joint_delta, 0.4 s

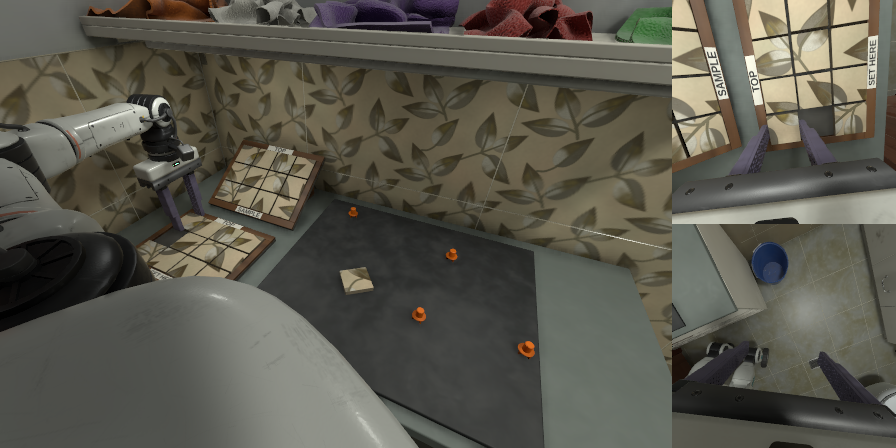R joints 135 61 -118 102 -67 98 -142, 419 -336 219, 0 0 -100, 0 -100 0, 128. L joints 93 110 -98 63 -89 86 -107, 151 771 27, 0 0 -100, -86 -51 1, 55. Torso joints 313. Base. Head 56 38. Camera 118 72 475, 44 65 -61, 83 -56 0

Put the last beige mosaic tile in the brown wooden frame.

L497502510503497506502515
